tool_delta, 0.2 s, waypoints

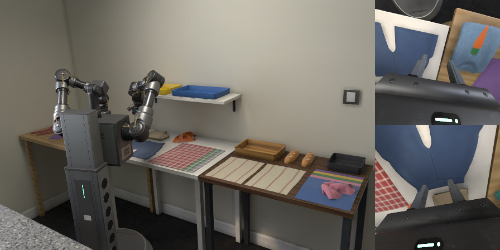R -374 681 2355, 0 100 0, -80 0 60, 50. L -628 677 2331, 0 100 0, -80 0 60, 50. Base. Camera 1645, -2 29 96, 100 6 0

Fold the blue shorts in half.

R494520531500500498500 L500493525500500498500 B500500500
